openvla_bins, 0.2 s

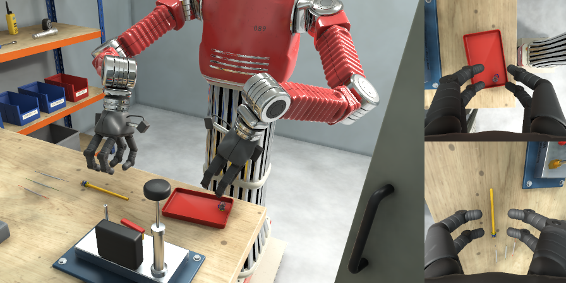R -242 72 860, -12 98 17, -36 12 -92, 39, tips 18 -28 131, 18 28 130, -18 28 130, -18 -28 130. L 15 91 815, -37 74 56, 43 -40 81, 40, tips 18 28 146, 18 -28 147, -18 -28 147, -18 28 146. Camera 537, 5 -88 -46

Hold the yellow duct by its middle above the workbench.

128 128 128 128 128 128 80 128 128 128 128 128 128 128 128 128 128 128 128 128 128 128 128 128 128 81 128 128 128 128 128 128 128 128 128 128 128 128
